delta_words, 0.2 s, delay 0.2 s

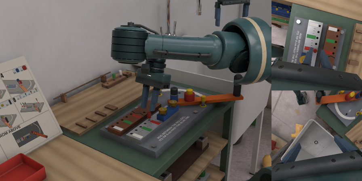R 375 317 1302, 0 100 0, -97 0 -26, 110. L 19 511 962, -21 94 -26, -78 0 63, 25. Base. Camera 581, -2 42 91, 100 5 0

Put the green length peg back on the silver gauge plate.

R right 0 L left 23 up 7 away 64 tipaway 1 cw 14 tipright 2 B500500500
